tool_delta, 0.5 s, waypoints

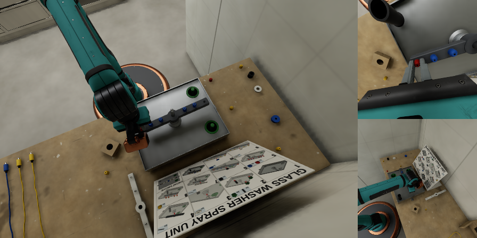R -179 596 194, 0 100 0, 96 0 28, 15. Camera 712, -5 93 36, 100 6 0

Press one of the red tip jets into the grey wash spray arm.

R500501495500500500485
